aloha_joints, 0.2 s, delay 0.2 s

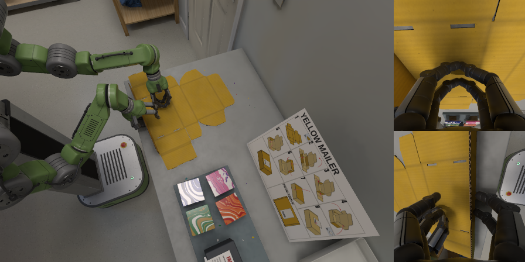R joints -31 -29 44 105 36 -128 -108, 405 -50 69, 35 1 -94, -94 -2 -35, 62, tips 18 -41 147, 18 37 146, -18 35 146, -18 -41 147. L joints -12 -20 80 34 54 -108 -132, 491 27 23, 2 -34 -94, 100 3 2, 0, tips 18 4 146, 18 -5 145, -18 -4 145, -18 5 146. Torso joints 695. Base. Camera 447 -481 885, 16 34 -93, 93 -36 3
[-0.208, -0.350, 1.401, 0.601, 0.938, -1.887, -2.296, 0.00, 0.018, 0.004, 0.146, 0.018, -0.005, 0.145, -0.018, -0.004, 0.145, -0.018, 0.005, 0.146, -0.549, -0.512, 0.774, 1.838, 0.620, -2.231, -1.887, 0.49, 0.018, -0.041, 0.147, 0.018, 0.037, 0.146, -0.018, 0.035, 0.146, -0.018, -0.041, 0.147, 0.695, 0.000, 0.000, 0.000]

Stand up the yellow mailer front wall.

[-0.205, -0.348, 1.387, 0.595, 0.939, -1.880, -2.303, 0.00, 0.018, -0.024, 0.128, 0.018, 0.033, 0.117, -0.018, 0.033, 0.117, -0.018, -0.035, 0.116, -0.597, -0.583, 0.764, 1.892, 0.595, -2.213, -1.851, 0.52, 0.018, -0.041, 0.147, 0.018, 0.041, 0.147, -0.018, 0.041, 0.147, -0.018, -0.041, 0.147, 0.695, 0.000, 0.000, 0.000]
